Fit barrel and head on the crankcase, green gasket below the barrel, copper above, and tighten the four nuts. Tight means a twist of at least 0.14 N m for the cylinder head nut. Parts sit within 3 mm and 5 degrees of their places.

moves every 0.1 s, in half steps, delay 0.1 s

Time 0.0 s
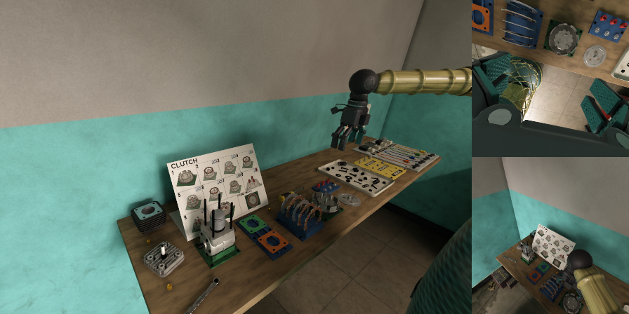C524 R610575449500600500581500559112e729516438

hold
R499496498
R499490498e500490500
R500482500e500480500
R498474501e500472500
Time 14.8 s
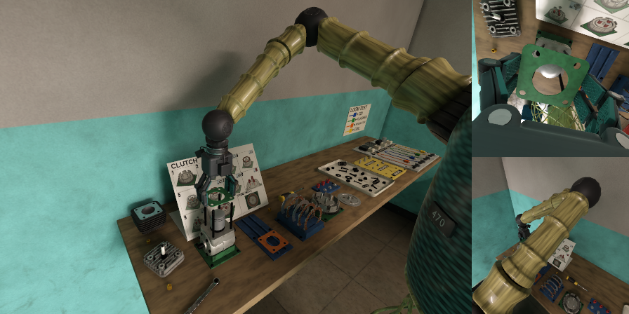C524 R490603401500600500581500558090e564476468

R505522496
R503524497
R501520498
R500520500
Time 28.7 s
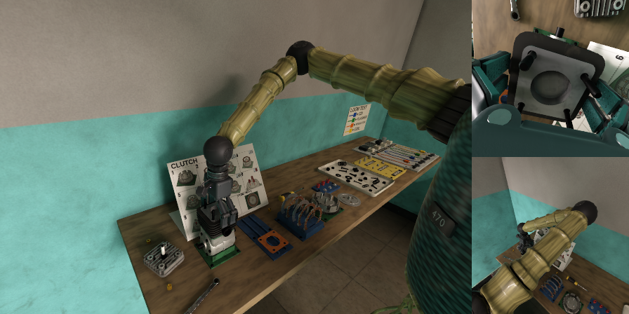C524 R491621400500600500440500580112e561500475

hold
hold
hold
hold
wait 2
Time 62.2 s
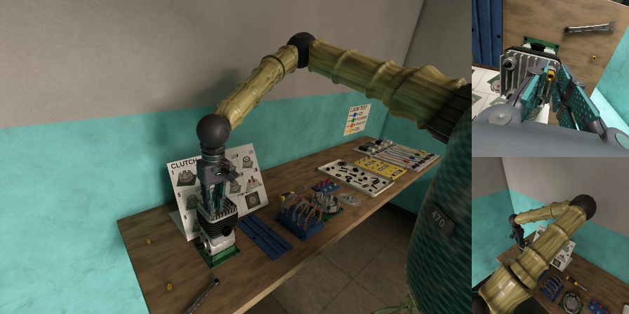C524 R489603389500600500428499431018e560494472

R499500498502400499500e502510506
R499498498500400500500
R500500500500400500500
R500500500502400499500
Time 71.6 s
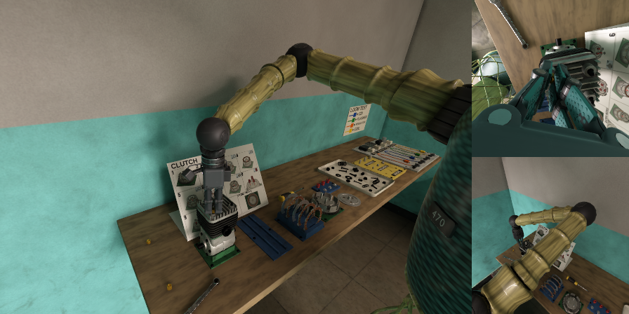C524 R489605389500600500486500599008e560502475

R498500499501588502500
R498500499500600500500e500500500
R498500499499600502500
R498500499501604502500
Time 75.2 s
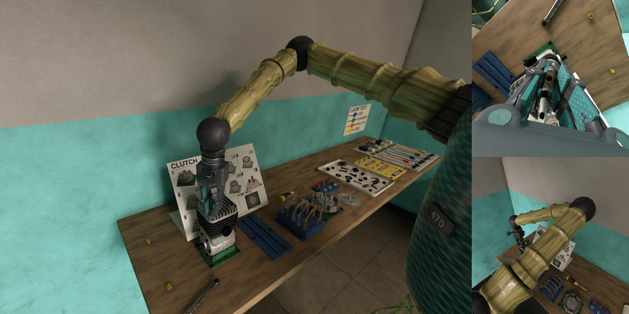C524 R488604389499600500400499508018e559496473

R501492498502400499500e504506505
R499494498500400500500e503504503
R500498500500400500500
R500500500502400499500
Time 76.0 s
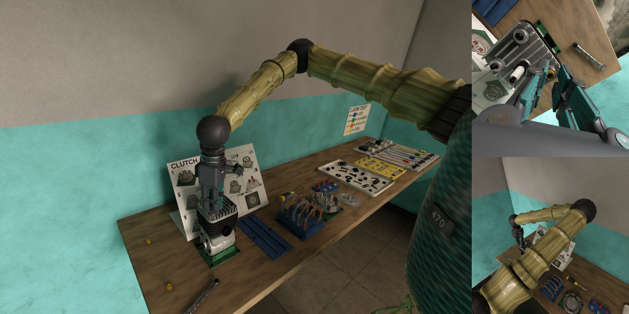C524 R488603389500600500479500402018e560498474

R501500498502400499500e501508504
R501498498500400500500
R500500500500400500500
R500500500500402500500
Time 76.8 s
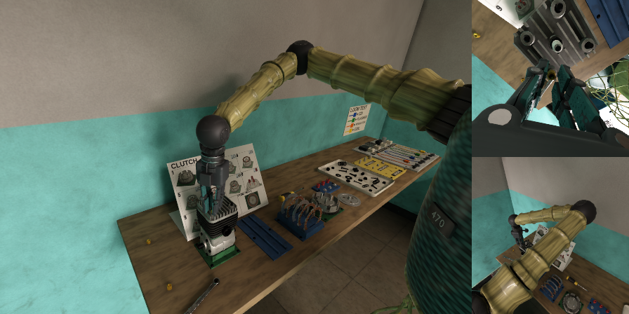C524 R488603389500600500599500485018e561501475

R500500500500400500500
R499500498502400499500e501506504
R499500498502400499500
R502500499502400499500
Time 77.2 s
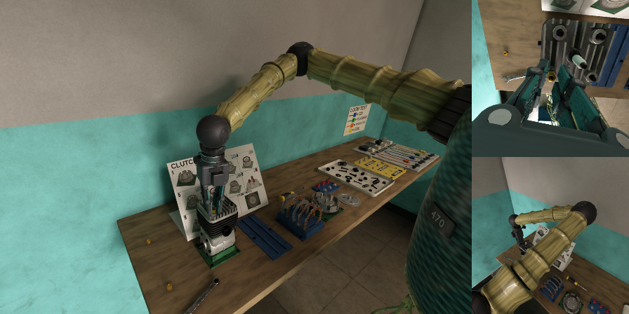C524 R488603389500600500581500558018e560501475

R502500499500402500500
R499502498500400500500e501508502
R499504498502400499500
R500506500502416499500
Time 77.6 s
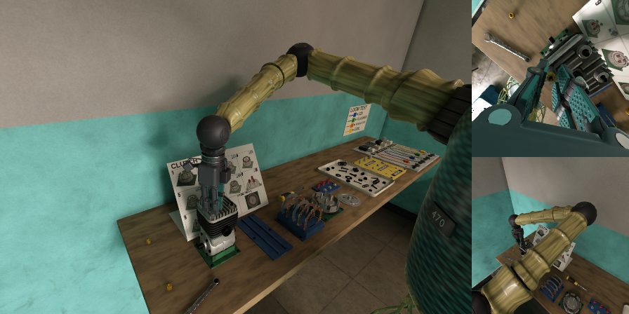C524 R488604389500600500519500598018e560502475

R500506500500438500482
R502506499500464500500
R500504500500486500500
R498500499
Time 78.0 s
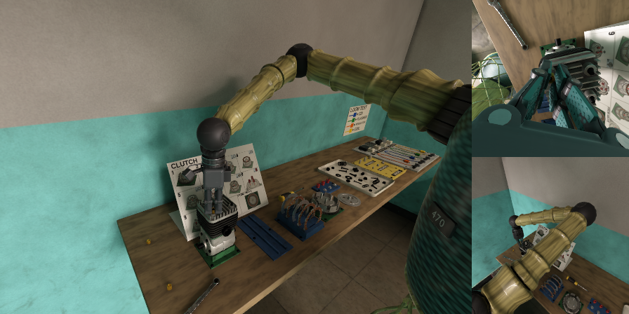C524 R489605389500600500488500599009e560502475

hold
hold
R498500499500544500500e501504502
R498500499500586500500
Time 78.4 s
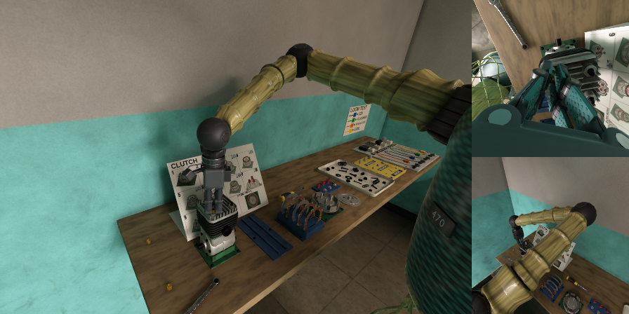C524 R489605389500600500500500600008e560503475

R498500499500600500500
R498500499500602500500e501502502
R498500499500602500500
R498500499498602501500
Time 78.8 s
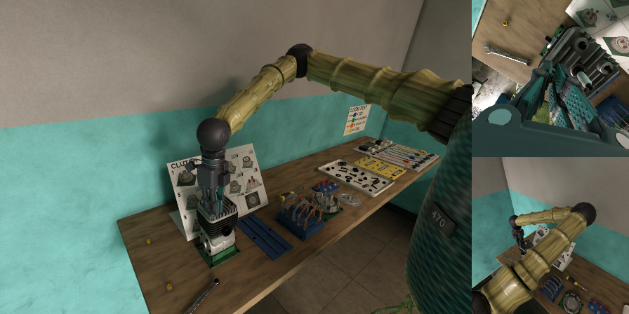C524 R489605389500600500569500573008e560503475

R498500499498602501500
R498500499500604500500
R498500499501602502500e500502500
R498500499501602502500
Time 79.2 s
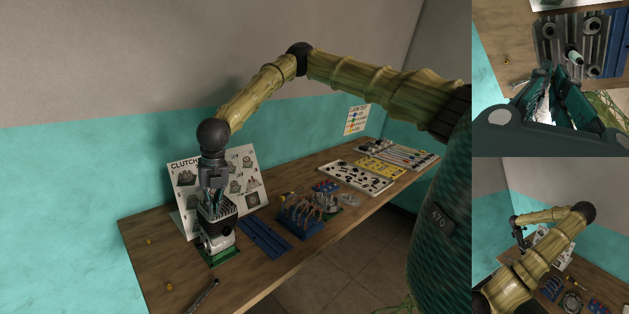C524 R489605389500600500599500514008e560501474

R498500499498602501500
R498500499499602502500
R498500499501602502500e500498500
R498500499500602500500
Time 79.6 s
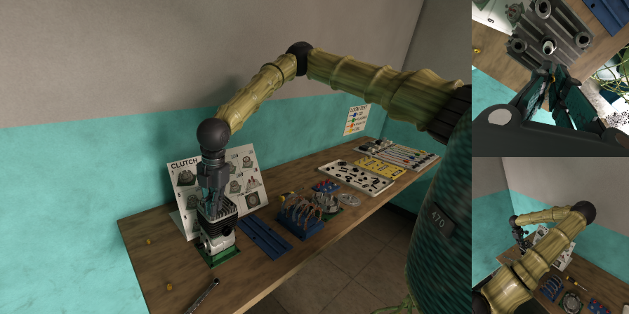C524 R489605389500600500575500434008e560501474

R498500499500602500500
R498500499501602502500e501502502
R498500499501602502500
R498500499499602502500
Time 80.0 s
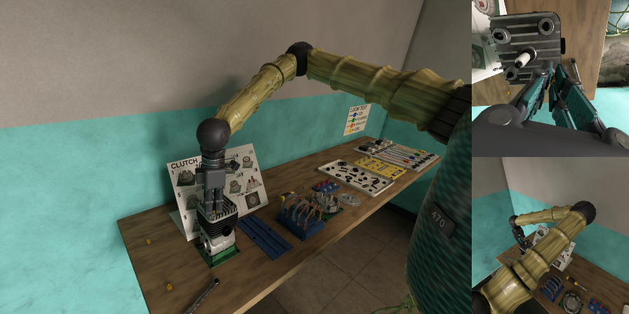C524 R489605389500600500518500402008e560501474

R498500499499602502500
R498500499501602502500
R498500499500602500500
R498500499500602500500e500500500
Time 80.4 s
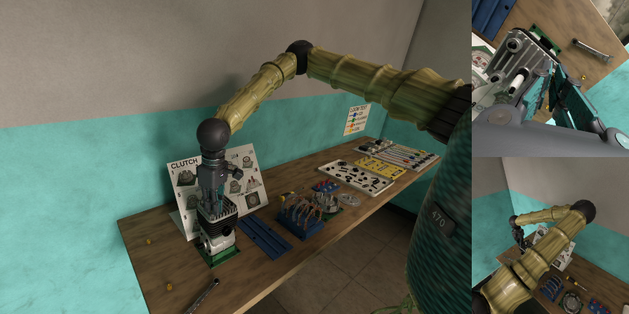C524 R489605389500600500437500422008e559499474

R498500499501602502500
R498500499501600502500
R498500499501600502500
R498500499501600502500e501502502
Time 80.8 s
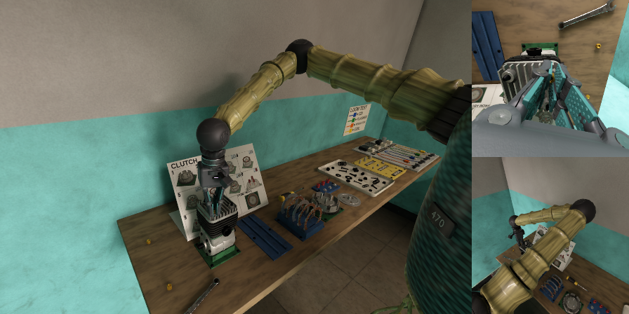C524 R489605389500600500401500488008e559498473

R498500499501586502500
R498500499501564502510
R498500499501538502500
R498500499500516500500
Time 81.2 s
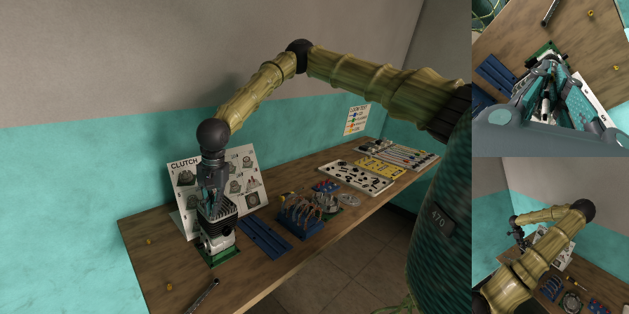C524 R488605389500600500407500537018e559499473

hold
hold
hold
R501496498501456502500
R501492498500414500500
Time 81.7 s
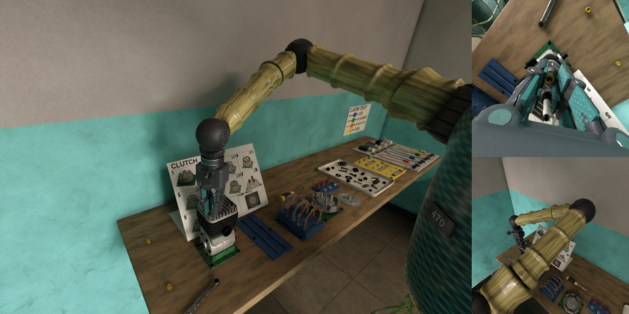C524 R488605389500600500406500534018e559498473

R500492500500402500500e506504505
R500492500500400500500e506506505
R500494500500400500500e502502501
R499496498500400500500
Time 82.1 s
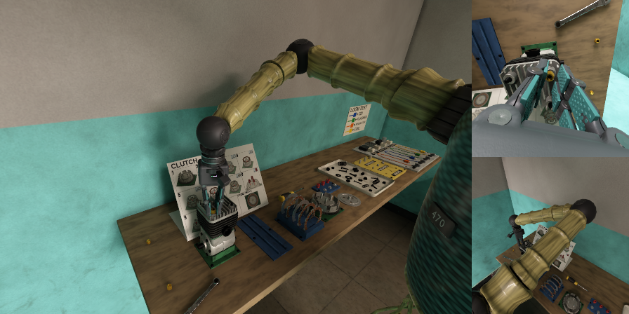C524 R488604389500600500408500460018e560499474

R501500498502402499500
R501500498502400499500e501508504
R499500498500400500500
R500500500500400500500
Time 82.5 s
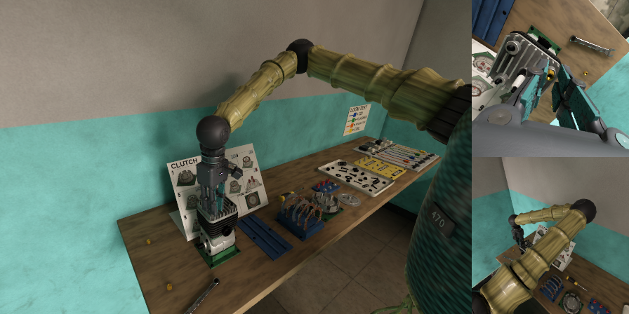C524 R488603389500600500453500412018e560499474

R500500500500400500500
R499498498500400500500e504508505
R499498498500400500500
R500500500500400500500
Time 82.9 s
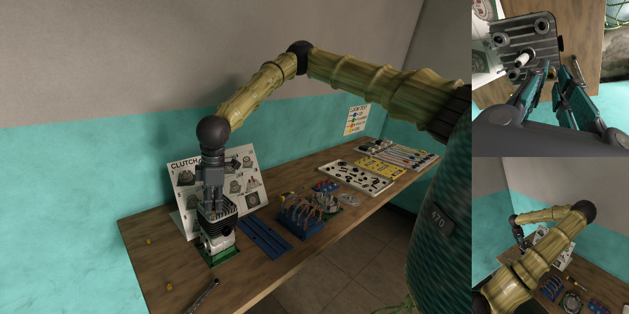C524 R488603389500600500537500407018e560501475

R500500500502400499500
R500500500502400499500e501506502
R499500498500400500500
R502500499500402500500
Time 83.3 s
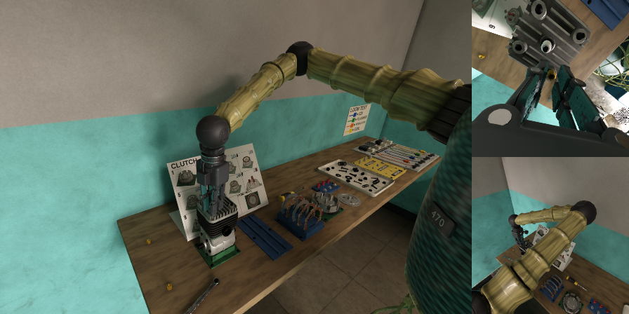C524 R488604389500600500591500459018e560502475

R502500499500400500500
R499500498500400500500e501506502
R499498498502400499500
R500500500502400499500
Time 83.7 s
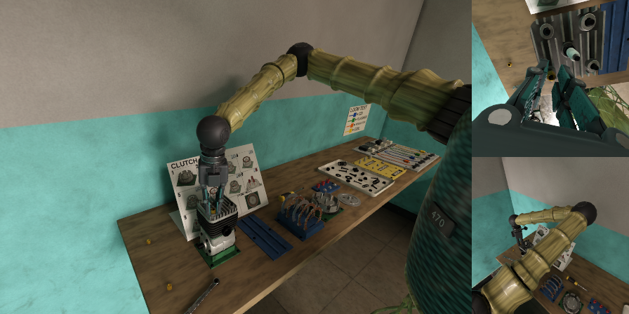C524 R488604389500600500594500533018e560502475

R500500500500400500500e503506503
R500500500500400500500
R502502499500400500500
R499504498502400499500
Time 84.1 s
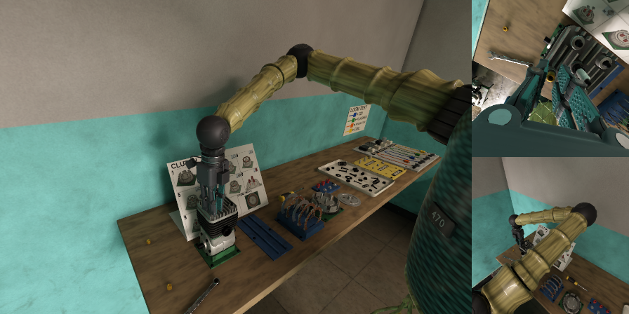C524 R488604389500600500545500589018e561503475

R499506498502416499500e499510502
R499506498500438500482
R500506500500464500500
R500504500500486500500
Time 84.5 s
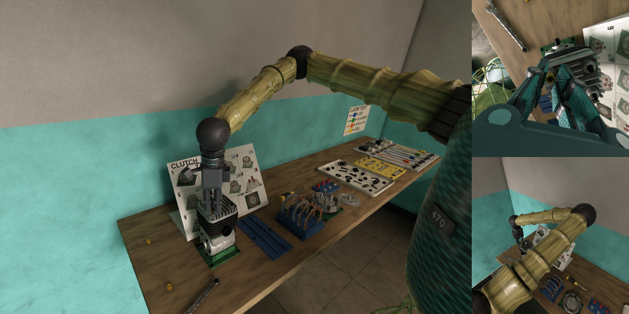C524 R488605389500600500490500599012e560504475

hold
hold
hold
R498500499501544502500
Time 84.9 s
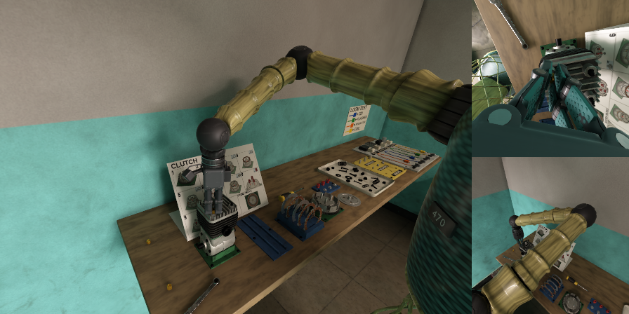C524 R489605389500600500486500599008e560504475

R498502499501588502500
R498502499500602500500
R498502499500604500500e501504502
R498502499501604502500
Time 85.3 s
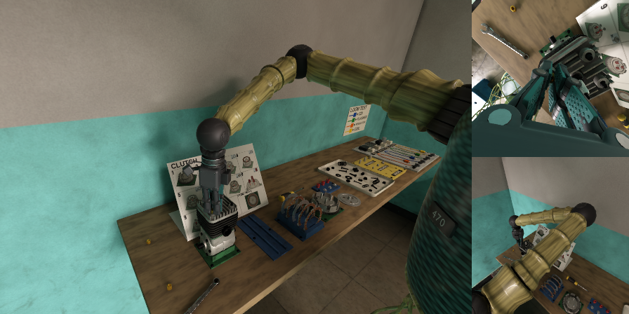C524 R489605389500600500545500589008e560504475

R498500499499602502500
R498500499499604502500
R498500499500604500500
R498500499500604500500e500500500
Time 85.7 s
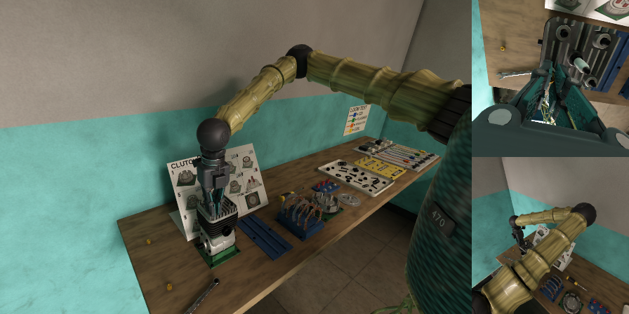C524 R489605389500600500595500532008e560502475

R498500499501604502500
R498500499499604502500
R498500499499604502500e500504500
R498500499500604500500
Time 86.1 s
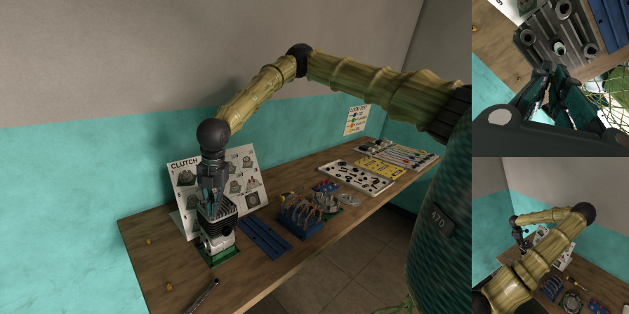C524 R489605389500600500594500466008e560502475

R498500499500604500500
R498500499499604502500
R498500499499604502500e502502501
R498500499501604502500
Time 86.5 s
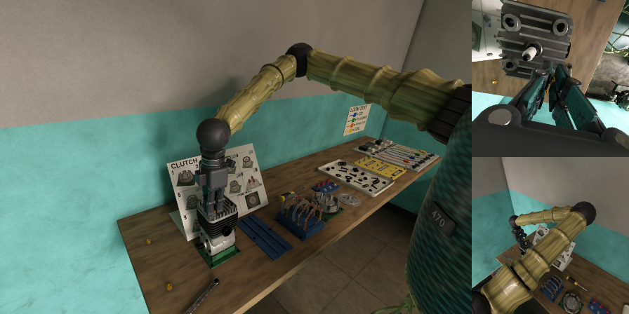C524 R489605389500600500533500406008e560502475

R498500499501602502500
R498500499499604502500e499500498
R498500499499596502500
R498500499498576501500
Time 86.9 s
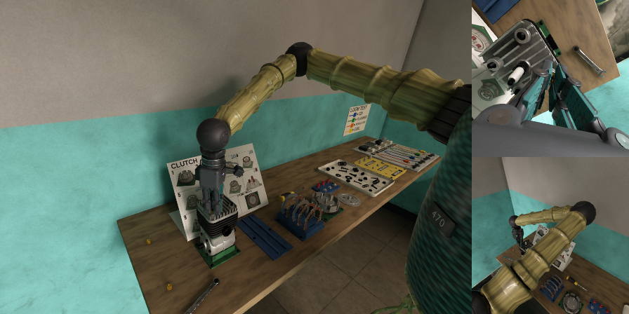C524 R489605389500600500460500409008e560501474

R498502499500552500500
R498502499500528500500
R498502499500512500500
hold
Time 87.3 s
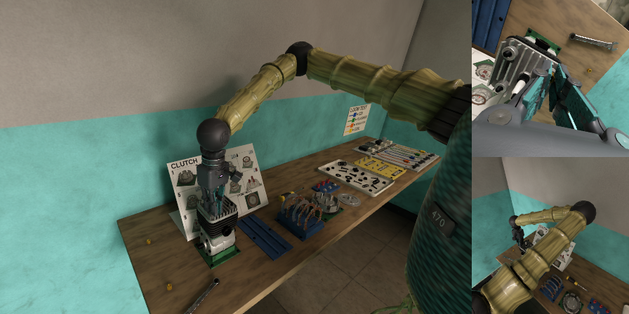C524 R489605389500600500435500424008e560501474

hold
R498502499501504502510
hold
hold
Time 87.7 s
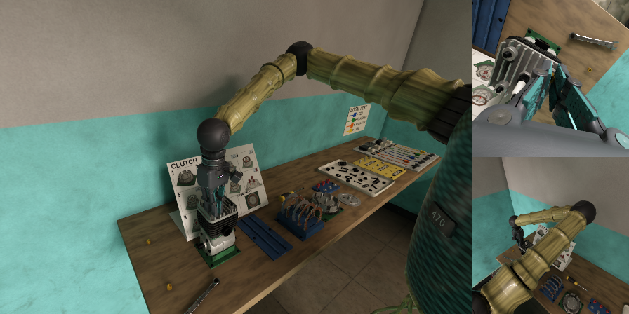C524 R488606389500600500434500425019e560501474

R499500498500504500500
R502492499500500500500
R502472499500490500500
R499450498500478500500e514486506
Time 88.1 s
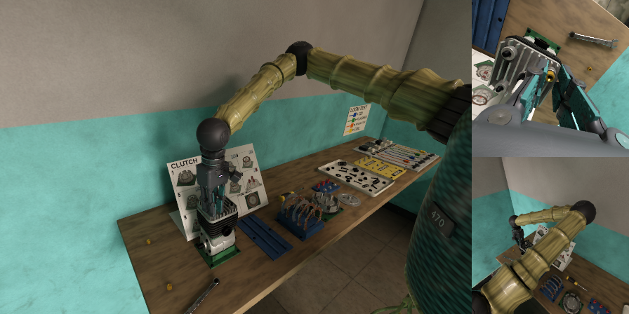C524 R488603389500600500436500423018e560500474

R499424498500460500500
R494428493500444500506
R474486474500428500500
R454546457501418498500e435526463
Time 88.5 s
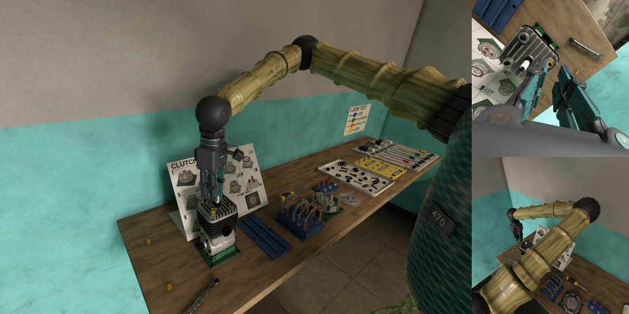C524 R486592387499600500472499404024e561496473

R444578452502412499500e425544458
R447586455500412500500
R454584457500412500500
R453582455501410502500
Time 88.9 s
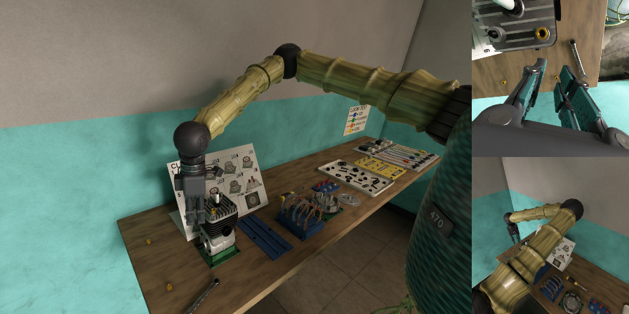C524 R475608378501600500531500405025e548503466

R450586452501410502500
R448590453501412502500e441560449
R447590455501418502500
R453584460501428502500
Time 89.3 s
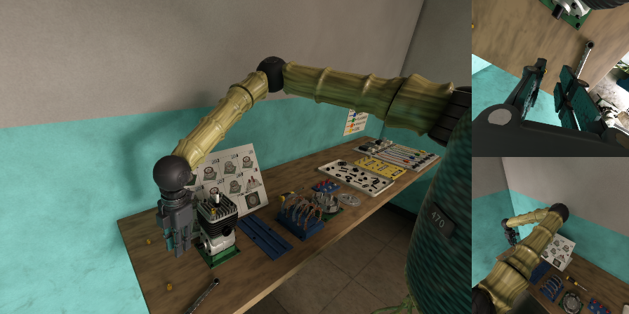C524 R463629367500600500587500451025e530517451

R465576467498442501500
R476568476498456501500
R488556489501474502500
R498540499501490502500
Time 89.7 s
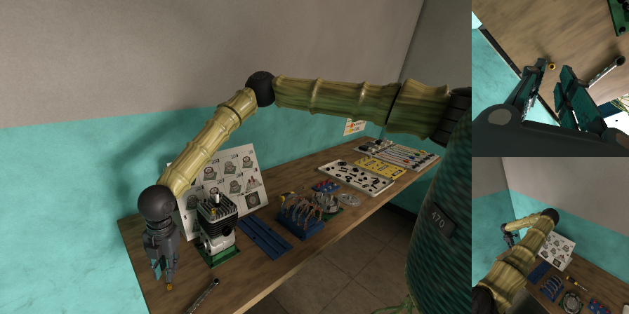C524 R457642362501600500598499482025e524525444

R500518500
R500504500
R500500500501500502500
hold
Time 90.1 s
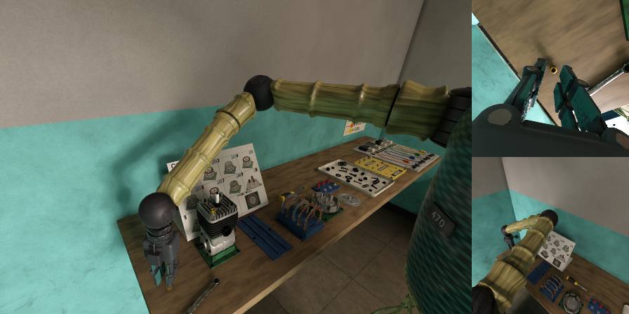C524 R457646362500600500599500484025e523528443

hold
R506520498500494500500
R510540499500490500500
R506544500500494500500
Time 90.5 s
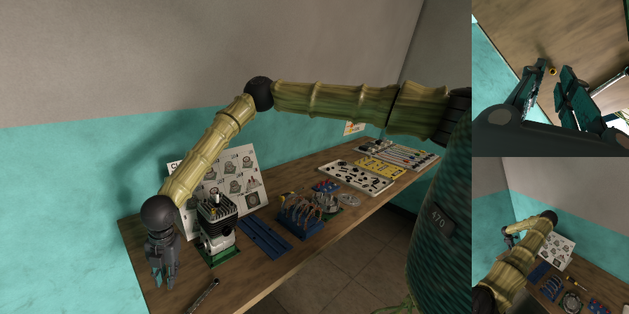C524 R458651362500600500599500488025e523530442

R502536499
R502522499
hold
hold
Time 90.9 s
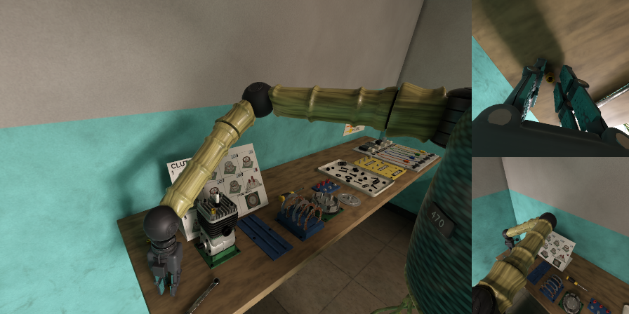C524 R458656362500600500599500489025e522533441

hold
R500500500500500500476
hold
hold
hold
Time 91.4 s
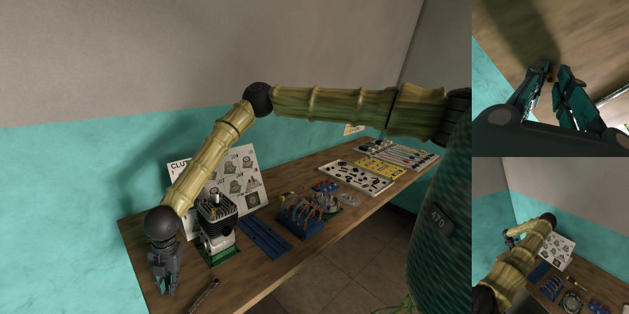C524 R458656362500600500599500489009e522533442

R499494498
R499468498e504488507
R500436500e508468514
R502404499
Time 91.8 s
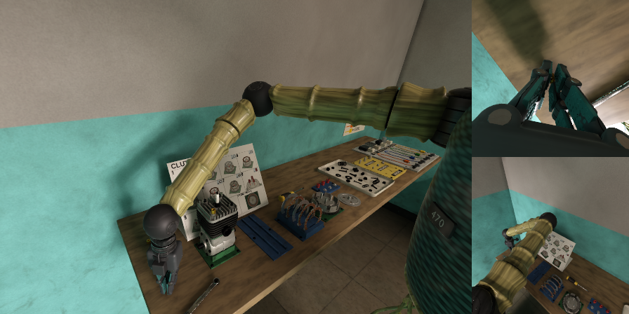C524 R458651362500600500599500489008e523530443

R502384499499494498500
R503374503499474498500
R507374510500452500500e527434527
R521382529502428499500e542442542
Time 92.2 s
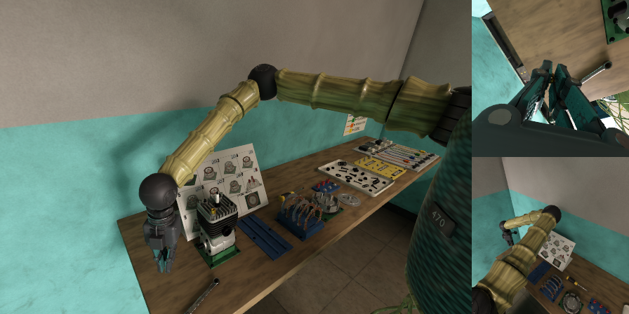C524 R459626363499600500600501503008e528514449

R533394549501414498500
R542414565501410498500
R548434571501408498500
R552448578501406498500
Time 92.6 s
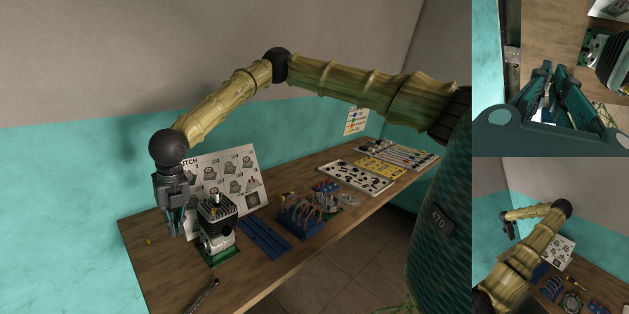C524 R467604374499600500578501562008e543504462

R553456580501408498500e583492567
R554460584501410498500
R554462584502412499500
R557460585502412499500
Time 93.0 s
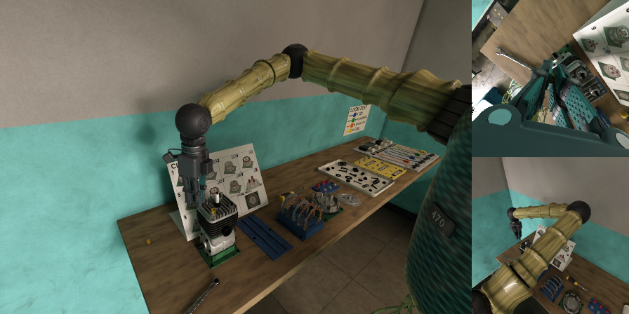C524 R477595390499600500529500596008e557503473

R562456590501414498500
R557476581501428498500e593512547
R534528552501450498500e553528530
R513566521501472498500
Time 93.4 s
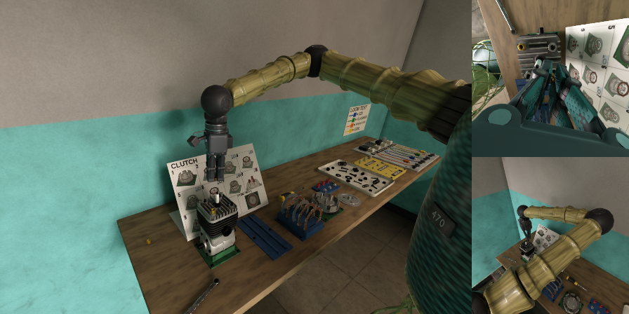C524 R490587408499600500468500595008e580503485

R499566504502488499500
R499542498
R504516499
hold
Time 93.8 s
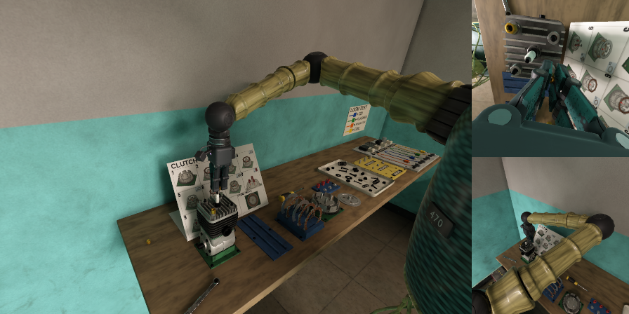C524 R491600411500600500456500590008e580508486

R500500500
hold
hold
R499506498
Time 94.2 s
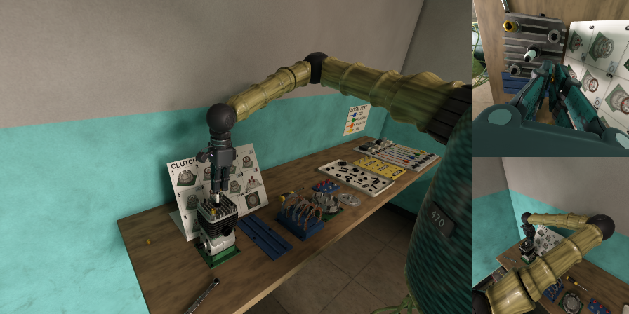C524 R492600411500600500456500590008e580508486

R500514500
R498516501
R498512499
R499510498
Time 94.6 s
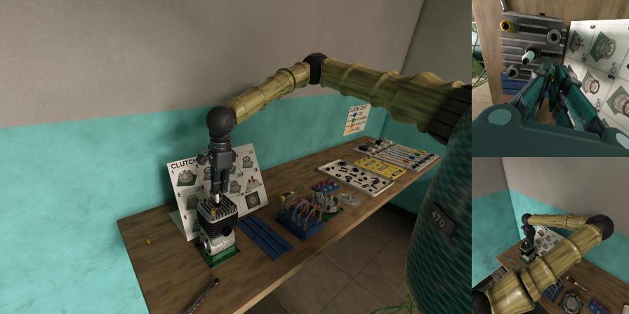C524 R491603411500600500456500590008e579509486

R501508498500506500500
R501508498500542500500
R501508498500582500500e501508502
R501508498498598501500
